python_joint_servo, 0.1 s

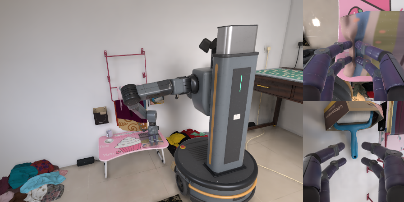R joints 103 22 -124 128 -8 -68 31, 548 193 675, 82 54 -20, -54 84 4, 39, tips 22 -29 176, 22 29 176, -22 30 176, -22 -29 176. L joints 78 98 -122 121 -115 52 29, 309 385 281, 1 0 -100, 100 -4 1, 6, tips 22 12 176, 22 -12 177, -22 -12 177, -22 14 176. Torso joints 219. Camera -939 736 1102, 91 -26 -32, -29 -96 -5
right.servo_j([1.805, 0.384, -2.170, 2.240, -0.132, -1.194, 0.533])
right.gripper.move(0.039)
right.move_thumb(0.022, -0.029, 0.176)
right.move_index(0.022, 0.029, 0.176)
right.move_middle(-0.022, 0.030, 0.176)
right.move_ring(-0.022, -0.029, 0.176)
left.servo_j([1.361, 1.702, -2.133, 2.104, -2.006, 0.905, 0.509])
left.gripper.move(0.006)
left.move_thumb(0.022, 0.012, 0.176)
left.move_index(0.022, -0.012, 0.177)
left.move_middle(-0.022, -0.012, 0.177)
left.move_ring(-0.022, 0.014, 0.176)
torso.move(0.219)

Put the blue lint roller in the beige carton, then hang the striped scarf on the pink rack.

right.servo_j([1.805, 0.383, -2.169, 2.240, -0.130, -1.194, 0.533])
right.gripper.move(0.040)
right.move_middle(-0.022, 0.030, 0.175)
left.servo_j([1.358, 1.694, -2.138, 2.095, -2.001, 0.901, 0.507])
left.gripper.move(0.000)
left.move_thumb(0.022, 0.013, 0.176)
left.move_index(0.022, -0.005, 0.176)
left.move_middle(-0.022, -0.004, 0.176)
left.move_ring(-0.022, 0.009, 0.177)
